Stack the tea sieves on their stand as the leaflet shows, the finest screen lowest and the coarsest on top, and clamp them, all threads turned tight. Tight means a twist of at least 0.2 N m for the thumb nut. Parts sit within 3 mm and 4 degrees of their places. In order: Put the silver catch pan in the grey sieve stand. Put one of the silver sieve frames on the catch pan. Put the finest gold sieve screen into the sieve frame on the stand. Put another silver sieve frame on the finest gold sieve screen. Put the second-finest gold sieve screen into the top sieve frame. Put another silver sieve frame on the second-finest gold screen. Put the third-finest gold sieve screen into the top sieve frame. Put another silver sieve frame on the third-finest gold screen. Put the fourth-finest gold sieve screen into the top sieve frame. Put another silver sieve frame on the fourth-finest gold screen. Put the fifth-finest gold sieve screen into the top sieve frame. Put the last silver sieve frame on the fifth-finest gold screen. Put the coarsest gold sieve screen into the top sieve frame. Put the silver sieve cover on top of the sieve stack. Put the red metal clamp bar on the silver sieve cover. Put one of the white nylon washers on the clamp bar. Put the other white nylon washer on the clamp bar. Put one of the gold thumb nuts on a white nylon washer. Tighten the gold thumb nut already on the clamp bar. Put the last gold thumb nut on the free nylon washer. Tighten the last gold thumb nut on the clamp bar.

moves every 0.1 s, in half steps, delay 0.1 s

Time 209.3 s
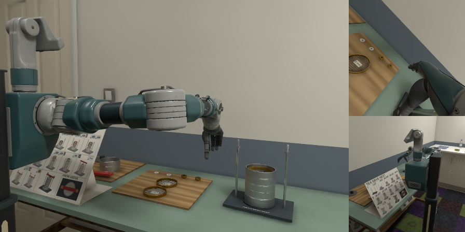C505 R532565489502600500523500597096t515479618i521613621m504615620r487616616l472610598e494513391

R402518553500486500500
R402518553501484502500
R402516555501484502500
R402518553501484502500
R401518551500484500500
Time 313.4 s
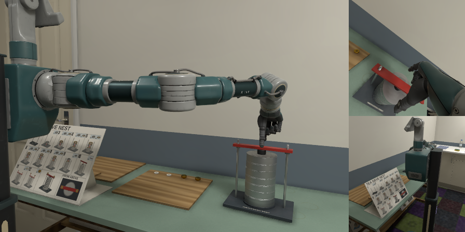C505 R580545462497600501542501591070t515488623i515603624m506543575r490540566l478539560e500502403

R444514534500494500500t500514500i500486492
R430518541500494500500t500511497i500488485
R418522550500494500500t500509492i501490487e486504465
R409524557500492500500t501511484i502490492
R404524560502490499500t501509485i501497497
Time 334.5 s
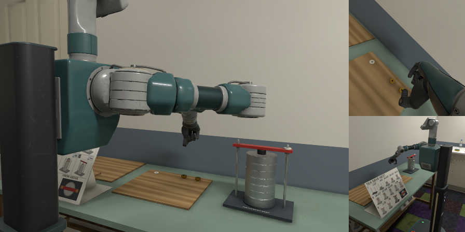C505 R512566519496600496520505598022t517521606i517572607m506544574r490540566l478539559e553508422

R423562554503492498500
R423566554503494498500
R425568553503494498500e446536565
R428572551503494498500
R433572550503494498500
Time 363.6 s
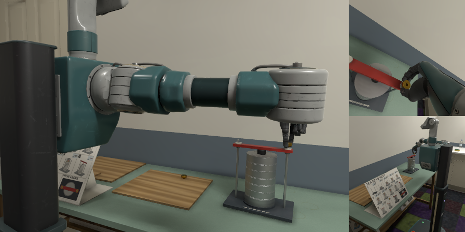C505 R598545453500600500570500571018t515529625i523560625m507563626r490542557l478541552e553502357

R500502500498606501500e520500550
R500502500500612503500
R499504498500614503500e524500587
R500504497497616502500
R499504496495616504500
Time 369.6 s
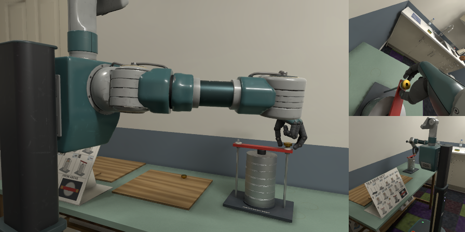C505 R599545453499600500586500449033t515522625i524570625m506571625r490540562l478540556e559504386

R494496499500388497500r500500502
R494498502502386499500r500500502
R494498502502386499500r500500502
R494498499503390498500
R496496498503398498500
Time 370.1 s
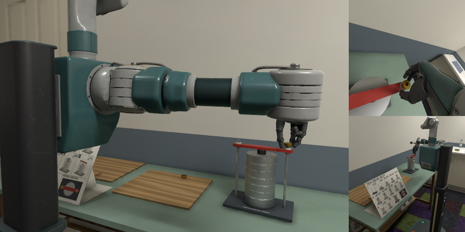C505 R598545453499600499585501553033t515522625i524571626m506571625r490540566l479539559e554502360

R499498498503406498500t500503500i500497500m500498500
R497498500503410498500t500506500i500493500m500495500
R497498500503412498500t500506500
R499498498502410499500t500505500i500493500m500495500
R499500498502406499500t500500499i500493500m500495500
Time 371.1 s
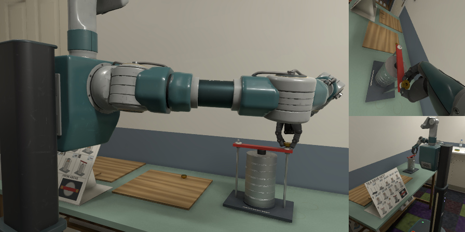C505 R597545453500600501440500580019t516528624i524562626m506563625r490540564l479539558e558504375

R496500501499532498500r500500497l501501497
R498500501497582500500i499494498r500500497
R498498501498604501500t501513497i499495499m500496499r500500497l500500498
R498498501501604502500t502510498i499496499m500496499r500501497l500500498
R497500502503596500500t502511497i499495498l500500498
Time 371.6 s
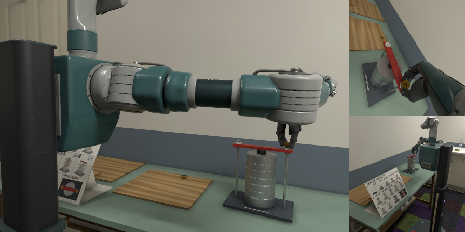C505 R597545453500600499487501599018t515529624i524561626m506564625r490540560l479540554e556504367

R498500504503590500500t502512497i499494498m500495498r500501498l500501498
R500500503501588502500t502515496i499493498m500494498r500501498
R498500501501588502500l500501499
R498500501501590502500r500501499l500501499
R498502501500596503500t503515496i498494498r500501499
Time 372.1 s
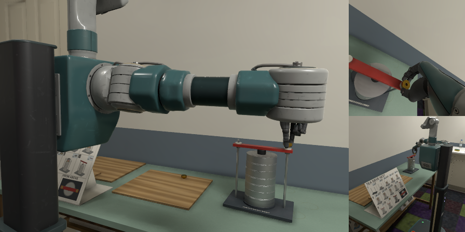C505 R598545453500600500564500577018t514529624i524561625m507564625r490541557l478541552e552502357

R500502500500606503500
R500504500497612502500
R502504499497616502500
R502504499497616502500
R500504497497616502500e518482601
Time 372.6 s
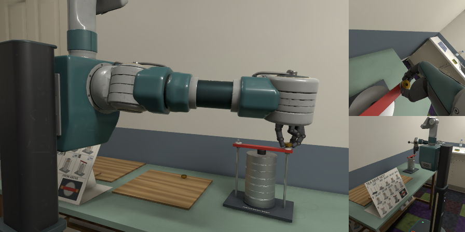C505 R598545453500600501598500480018t514529624i523561625m506563625r490542556l478542551e558506376

R499504496497592502500t502508498i500497499m500497499
R499502496497550502500t501500500i500501500m500500501
R498504497497518502500t500499500m500501500
Rt500499500i500502500m500502500
Rt500499499i500503500m500503499
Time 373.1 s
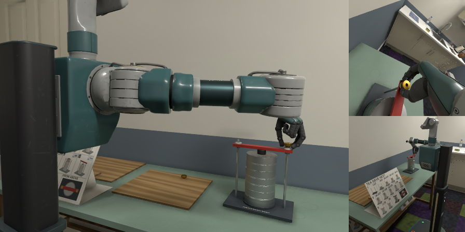C505 R599545453500600500581500441022t514527625i524562625m506565625r490542556l478542551e559503387

Rt500498500i500503500m500503500
Rt501494500i500508500m500505500r500500503l500499501
Rr500499504l501498505
Rt501498500r500497505l500499504
R497500500500482500500t500501500r500499505l500499503
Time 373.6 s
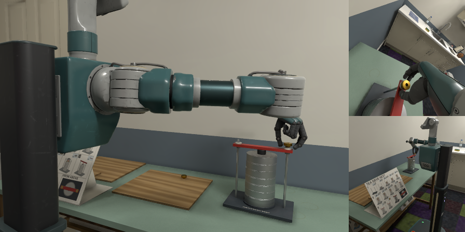C505 R599545453500600499580500441034t515521624i524570625m507570625r490541560l478540555e559503387

R497500500502440499500r500500504l500500502
R496498498502404499500r500501503
R493498498500390497500r500500502l500500502
R493498500500386497500r500500502
R494498502503386498500l500500502
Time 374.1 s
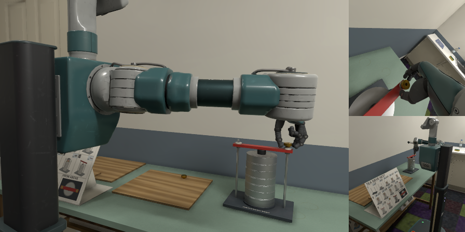C505 R598546453500600499599501516033t515522625i524571625m507571625r490540565l478540558e556503367

R496496501503388498500l501499502
R496496498503398498500
R497498500503406498500t500502500i500499500m500499500
R497500500503410498500t500506500i500495500m500495500
R499498498503412498500e504498505
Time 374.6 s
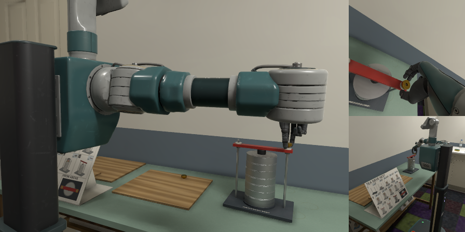C505 R598546453500600499547501588029t515525625i524569625m507569625r490540566l479539560e553502357

R499498498502412499500t500505500i500495500m500495500
R497500500502408499500t500500499i500495500m500495500
R496502501500402500500t500499500i500495500m500495500e522504563
R496502498500396497500i500495500m500501500
R496500498500394497500i500495500
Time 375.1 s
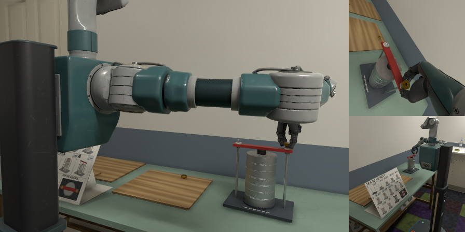C505 R597545453500600500464500593022t515526625i524562626m507564626r490540566l479539560e557503370

R496502498502426499500t500504499i500499499m500497499
R497502500500472500500t500510497i499496498m500493498r500500498l500501498
R499500498497534500500t501516496i499495498m499492498r500500497l501500497
R497500500498582501500t500513497l501500497
R497498500500602500500t500510498i499495499m500496499r500500497l501500497
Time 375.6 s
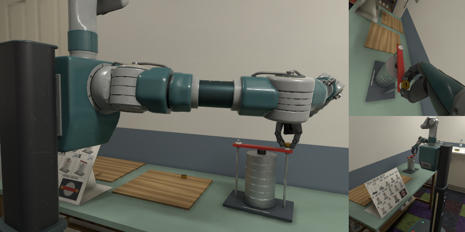C505 R597546453500600500459500591019t515528624i524561625m506562625r491540563l479539557e557504371

R497498500501602502500t501511497i498494498m500494498r499500497
R498498501501598502500t502512497i498493498m500493497l500500498
R498498501501592502500t502514497m500492497r500500497l500500498
R498498501500590500500l500500498
R497500500500590500500r500501497l500501498
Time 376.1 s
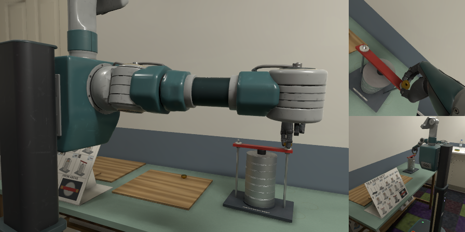C505 R598546453499600499544501590019t515528625i524561625m506562625r490540559l479539553e553502357

R497500500500590500500t502514496
R497500500500594500500
R498502501498604501500t502513496i499492497r500501498l500501499
R500502500498612501500
R499502498498614501500e526492585
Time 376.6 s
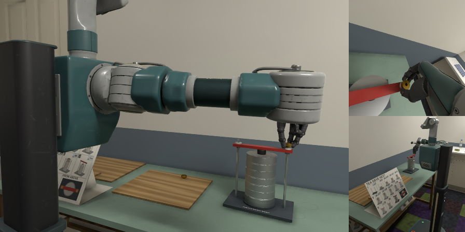C505 R598545453500600500595500531019t515528624i524561625m506562625r490542557l478541552e554503362

R499504498498614501500i498494498r499502499l500501499
R499502498497616502500
R498504497497592502500t501507498i499497499m500497498r500501500e510500584
R496502498497548502500t500501500i501500500m500501500r501499500l500499501
R496502498498516501500t501500500i501501500
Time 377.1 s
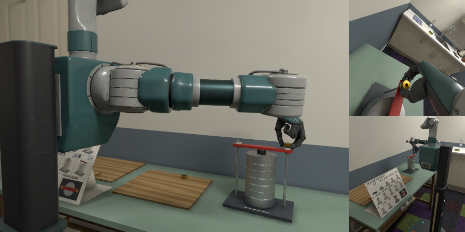C505 R599545453500600500581500442020t514527624i524561625m506563625r490543556l478542551e559502386

Rt501499500i500502500m500502500r500499500
Rt501499500i500502500m500502500
Rt500498500i500503500m500503500
Rt500494500i500507500m500507500r500500503l501500501
Rt500496500r500499504l501499505
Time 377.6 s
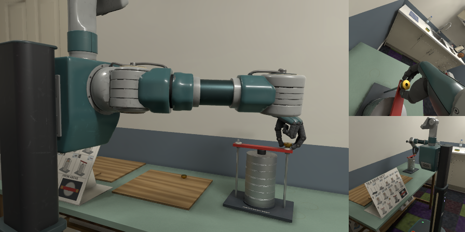C505 R599545453500600500581500441028t515523624i525566625m506567625r490542557l478541552e559502386

Rt500499500i499505500r500499507
R497500500500476500500l500499502
R497500502500432500500r500499504l500500502
R496498501500398497500t500501500r500500502
R494498499502386496500r500500502
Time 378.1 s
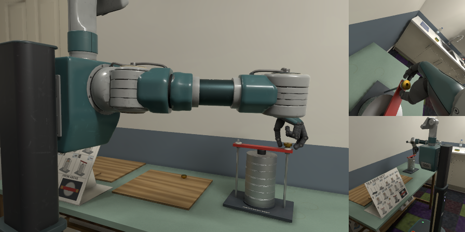C505 R599546453499600499598500479034t515522624i524571625m506571625r490540564l478540557e558502376

R494498499502386496500l500500502
R494498499502386499500
R496496501502390499500
R496496501503400498500
R497498500503408498500t500503500i500498500m500498500l501499501
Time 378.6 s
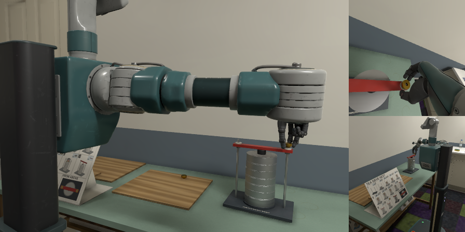C505 R598546453500600499571501570034t515523624i524571625m506571625r490540566l478540559e553502358

R497498500503410498500t500505500i500496500m500495500
R499498498503412498500t500505500i500496500
R497500500502412499500t500505500i500496500m500495500
R497500500502406499500t500505500i500496500m500495500
R497500500502400499500t500499500i500496500m500495500
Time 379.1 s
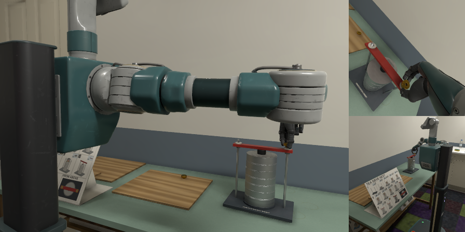C505 R597546453500600499497501600022t516528625i524565625m506565625r490540566l479539560e555503362

R497502500502394499500i500496500m500501500
R494504499499400498500t499504499i500499500m500499500
R494502499499434498500t500510498i500497499m500497499r500500499l500501499e513486568
R497498500500484500500t501515496i499496498m500493497r500500497l500500497
R497496500500544500500t500517495i499495498m500493497l501500497
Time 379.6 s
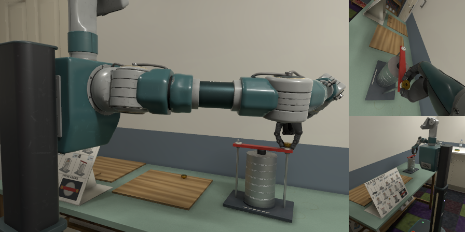C505 R598546453500600500437500578019t516529624i524562625m507563625r490540564l479539558e558503379

R497498502498588501500t500513497i499496499r500500497l501500497
R498496501500604500500t499511497i500498499m499495498r500500497l501501497
R498496501501602502500t500512497i499497499m499493497
R498496501503596500500t500511497m499494498r499500497l500500498
R498498501501590502500t500512496i499496499m500493497l500500498
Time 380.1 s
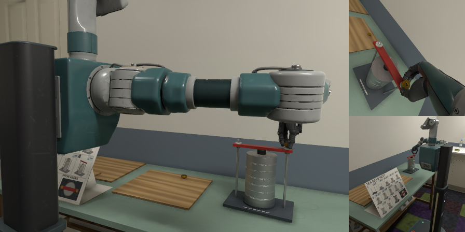C505 R598546453500600499517501599019t516529624i523562625m506564625r490540560l479540554e553502359

R498498501501588502500t500515496i500495499m500492497r500501497l500500498
R500498503501590502500r500501498l500501498
R498498501500590500500t501515496r500501498e506494511
R498500501498598501500r500501499l500501499
R500500500500608503500
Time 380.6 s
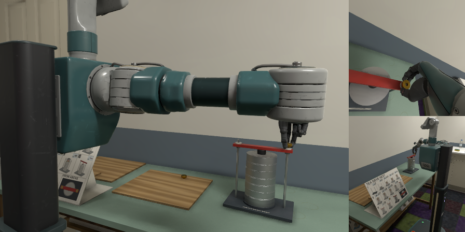C505 R598546453500600500578500562018t515529624i524561625m507564625r490541557l479541552e553502357

R500502500500614503500e525500574
R502502499497614502500r499501499l500501499
R500502497497614502500
R500502497497614502500t502514496i499497499e516500602
R499502496497584502500t501506499i500499500m500497499
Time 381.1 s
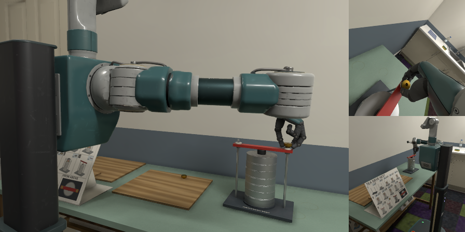C505 R599545453500600501590500457018t515529625i524561625m506563625r490542556l478542551e559502381

R498502497496542501500t501500500i500501500m500501500r501499501l500499501
R498502497t500499500m500501500
R498502497498504501500t500499500i500502500m500502500
Rt501499500i500503500m500503500
Rt501497499i500505500m500504500
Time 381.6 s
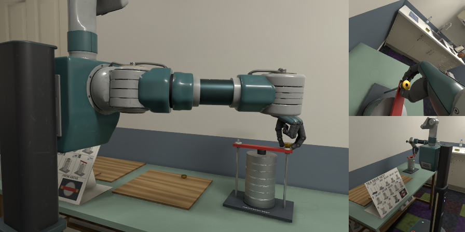C505 R599545453500600500580500440024t515526625i524563625m507566625r491541557l478541551e559502386

Rt501495499i500507500m500505500r499500503l500500502
Rr499499504l501499503
Rt500499500i500504501r499501505
R496500501500478500500r500499505l501498504
R496500501500436500500r500499505
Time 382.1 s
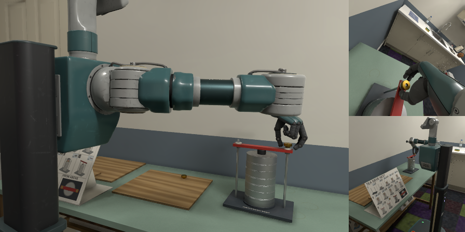C505 R599546453500600500584500445034t515522624i524571626m507571625r490541562l479540555e559502385

R497498500502402499500l501499503
R494498499500388497500r500500502l500500502
R493498500500384497500
R494498502503384498500l500500501
R496496501503390498500
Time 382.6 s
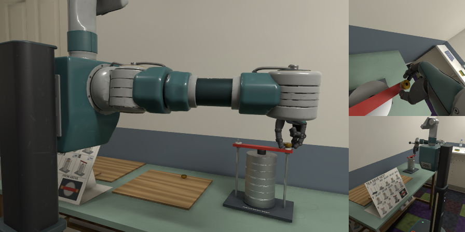C505 R598546453499600499592501538034t515522624i524571626m507571625r490540566l479539559e555502363

R496496498503400498500
R497496500503406498500t500502500i500497500m500497500
R497498500503410498500t500505500i500494500m500495500
R497500500503412498500i500494500m500495500
R497500500502412499500t499504500i500494500m500495500
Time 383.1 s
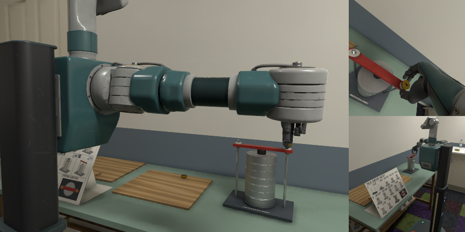C505 R598546453500600499531501595025t516526624i524566626m507566625r490540566l479539559e553502358

R497500500502408499500t499501500i500494500m500495500
R497500500502402499500t499499500i500494500m500494500e523500565
R496502498500394497500t500502499i499498499m500498499
R496502498500396497500t501509498i499497498m500497498r500500498l500501499
R496502498500430500500t501514497i499495498m499496497r500500497l501500497
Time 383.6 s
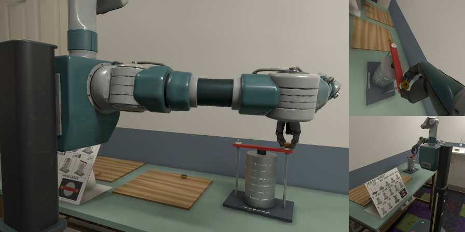C505 R597546453500600500445500584020t516527624i523561625m507563625r490540566l479539559e558503376

R497500500500478500500t500514497m499495498r500500497l501501497
R497500500499538498500t500514496i499494498r500500497
R497500500497586500500m500495498r500500497l501501498e484490412
R498498501498604501500t500509498i499496499m500497499r500500497l500500498
R498498501501602502500t501509498m500495498r500500497l500500498
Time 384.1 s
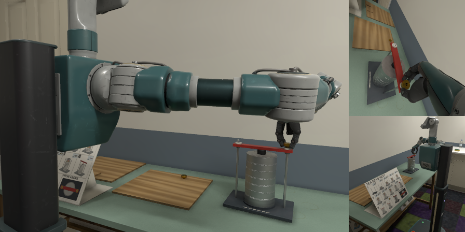C505 R597546453500600499470501595018t515529624i524561625m506563625r490540561l479540555e557503371

R498498501503596500500r500501497l500500498
R498498501503592500500r500501497l500501498
R498500501501588502500t501512497i499494498m500494498l500501498
R498500501501588502500t502513497r500501498
R498500501500590500500l500501499
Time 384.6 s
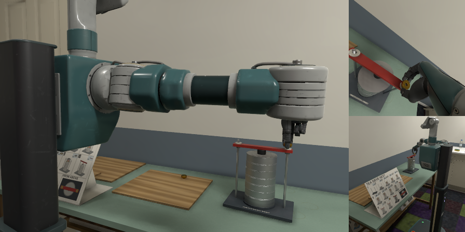C505 R598546453500600500552501585019t514528624i524561625m506563625r490541557l478541552e552501357

R498500501498598501500t502514496i499493498m500492497r500501499
R500502500500606503500r499502499
R500502500500612503500
R500504500498614501500
R502504499497616502500
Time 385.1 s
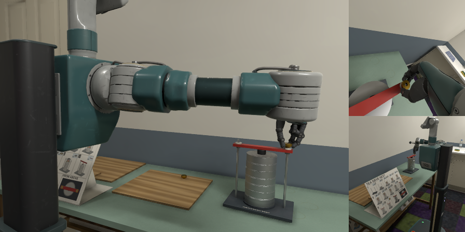C505 R598545453500600501600500509018t514528624i524560625m507563625r490543556l478542551e556503366

R500504497497616502500t503514496i499495498e517488604
R498504497497588502500t502507498i500498499m500497499
R496502498497544502500t500501500i500501500m500501500
R496504498498514501500t500499500i500502500m500501500
Ri500502500m500502500
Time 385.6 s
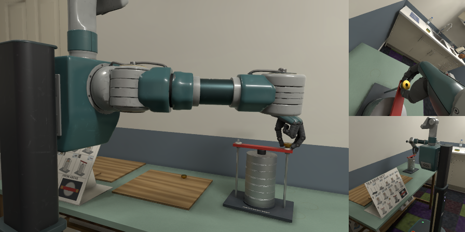C505 R599545453500600500581500441021t513526624i524561625m507564625r489543556l478542551e559502386

Rt501498500i500503500m500502500
Rt500497500i500503500m500503500
R497500500t501495500i500508500m500506500r500499502l500499501
Rt501497500r500498506l501498505
Rt501500500r500499504l500499504
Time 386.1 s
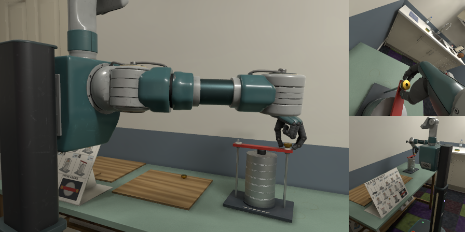C505 R599546453500600500581500441033t514522624i524569625m507570625r490542558l478540553e559502387

R497500500500476500500r501497504l501498504
R497500500500432500500r501498504l501498503
R496500498502398499500l501499503
R494498499502388499500
R494498502500386497500r499501501
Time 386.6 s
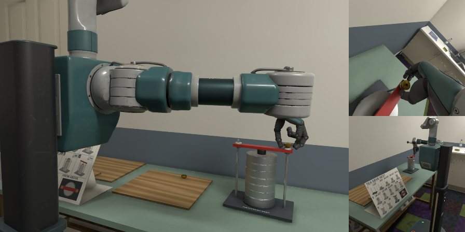C505 R599546453499600499600501499033t515523624i524570625m507571625r491539564l479538558e557502371

R494498502502386496500r499501501l500500501
R494498499503390498500r500501501
R496496498503400498500r500500501
R497496500503406498500t500502500i500499500m500498500r500500501
R497498500503410498500t500505500i500496500m500496500
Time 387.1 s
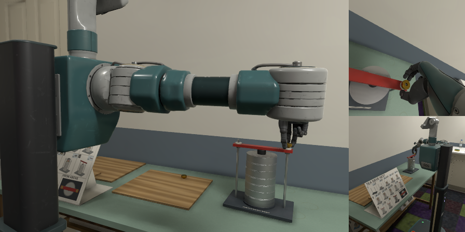C505 R598546453500600499558501581032t515523624i524570625m507570625r490540566l479538559e553502357

R499498498502412499500m500496500
R497500500502412499500t500504500i500496500m500496500
R497502500502408499500t500499500i500496500m500496500
R497502500502402499500t500498500i500496500m500496500
R497502500500394500500i500496500m500501500e525498591
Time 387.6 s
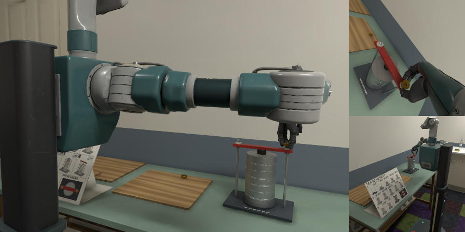C505 R598546453500600500488500599023t515526624i524564625m507565625r490540566l479538559e555503362

R496502498499398498500i500496500m500501500
R497498500500434497500i500498500
R496500498500484500500t500506499i499498499m499496499r500500499l500501500
R498500497500544500500t501512498i499497499m499494499r500500497l501501498
R499500498498588501500t501509498i499498499m500496499
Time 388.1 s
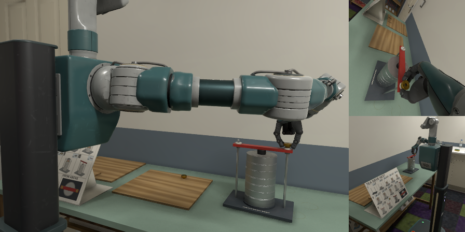C505 R598546453500600500446500584020t514527624i524562625m506562625r490540565l479539559e558503375

R497498500498604501500t502506499i499497499r500500497l501500497
R497498502501602502500t502506498i499494498m500496498r500500497
R497498502503596500500t503508498r500500497l500500498
R496498501503592500500t503510498i499493498m500495498r500500497l500500498
R496498501500590500500t503512497m500495498l500500498
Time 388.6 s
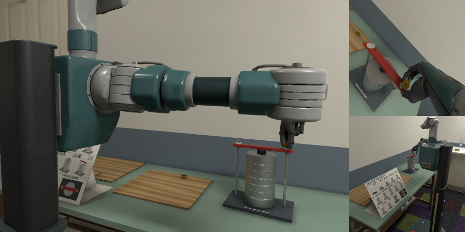C505 R598546453500600500532501595019t514528624i524562625m506562624r490540560l479539555e553502357

R497498502500588500500r500501497l500501498
R497498502501588502500i498493498l500501498
R497500502501594502500l500501498
R498500501498604501500t504511497r500501499
R498500501498612501500
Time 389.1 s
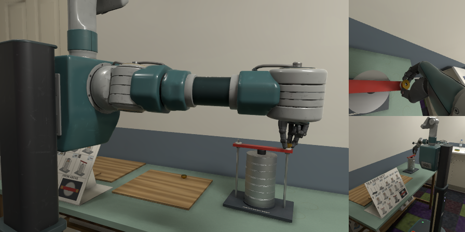C505 R598546453499600500588501548019t514528624i523562625m506562624r490541557l478541552e553502359

R498502501498616501500
R498502501498616501500r499501499l500501499
R500502500497614500500
R498502501497588500500t501506499i500497499m500498499e511476579
R498502501497546500500t500501500i500501500m500501500r501499501l500499501
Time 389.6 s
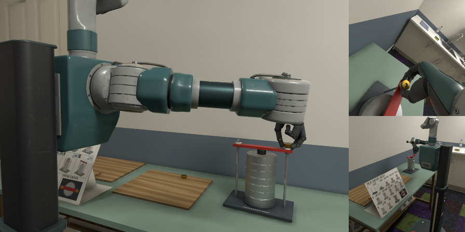C505 R599546453499600500584501446019t513528624i523562625m506562624r490542556l478542551e559503385

Rt501499500i500502500m500501500
Rt502499500i500502500m500502500
Rt502498500i500503500m500502500
Rt501497500i500504500m500503500
Rt501496500i500506500m500506501r499500503l501500502
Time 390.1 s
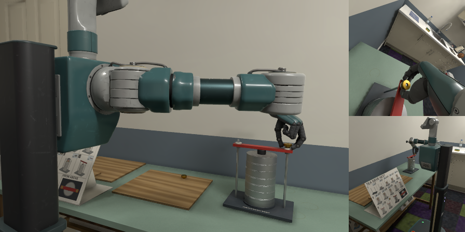C505 R599546453500600500581500441026t514524624i523566625m506565624r491541557l478541552e559501387

Rt500498500r499499504l501498503
R497498500502476499500r500498504l501499505
R497498502502432499500t500501500m500502500r500500505
R497498500500400497500l500500503
R494498499500388497500r500501503
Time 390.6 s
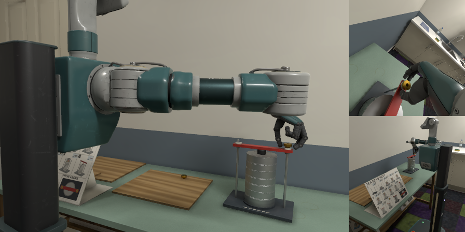C505 R599546453500600500598500479033t515523624i523570625m506571625r490540564l479539557e558502376

R493498500500386497500r500500502l500500502
R493498500503384498500
R496498501503390498500
R497496500503400498500
R497496500503408498500t500502500i500499500m500498500
